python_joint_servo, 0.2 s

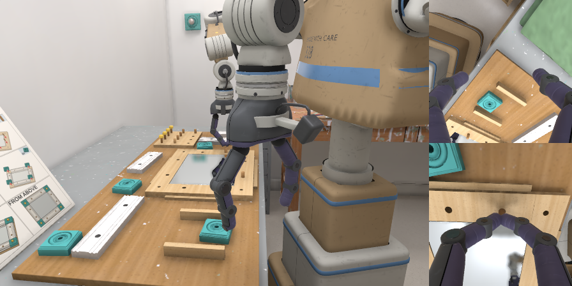R joints 94 40 -114 127 -71 -11 12, 287 -259 66, 0 0 -100, -96 30 0, 0, tips 0 -6 145, 0 6 146. L joints 118 50 -120 114 -75 12 -6, 357 349 170, 0 0 -100, 91 41 0, 80, tips 0 48 146, 0 -48 146. Torso joints 526. Base. Camera 465 691 374, -14 -94 -30, -99 16 -3
right.servo_j([1.644, 0.691, -1.988, 2.217, -1.234, -0.193, 0.213])
right.gripper.move(0.000)
right.move_thumb(0.000, -0.006, 0.145)
right.move_index(0.000, 0.006, 0.146)
left.servo_j([2.057, 0.881, -2.096, 1.983, -1.311, 0.208, -0.102])
left.gripper.move(0.080)
left.move_thumb(0.000, 0.048, 0.146)
left.move_index(0.000, -0.048, 0.146)
torso.move(0.526)
base.move(0.000, 0.000, 0.000)

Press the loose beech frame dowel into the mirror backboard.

right.servo_j([1.703, 0.803, -1.978, 2.222, -1.261, -0.130, 0.112])
right.gripper.move(0.015)
right.move_thumb(0.000, -0.017, 0.146)
right.move_index(0.000, 0.017, 0.146)
left.servo_j([2.059, 0.883, -2.095, 1.988, -1.311, 0.207, -0.099])
left.move_thumb(0.000, 0.049, 0.146)
